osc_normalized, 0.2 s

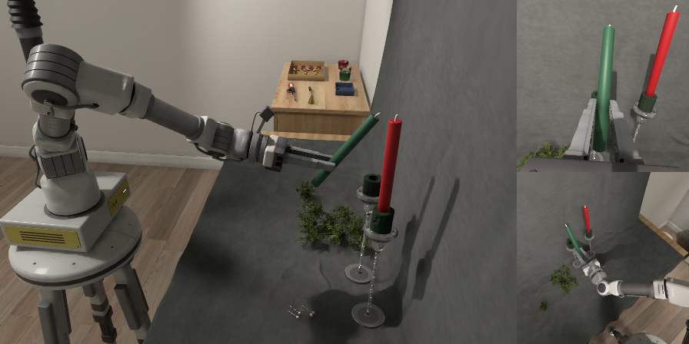R 667 -32 313, 99 -4 -16, -4 -100 0, 20. Camera 625 -811 729, -12 86 -50, 99 14 -1

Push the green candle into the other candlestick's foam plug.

[0.228, 0.003, 0.161, 0.004, -0.152, 0.003, 1.00]
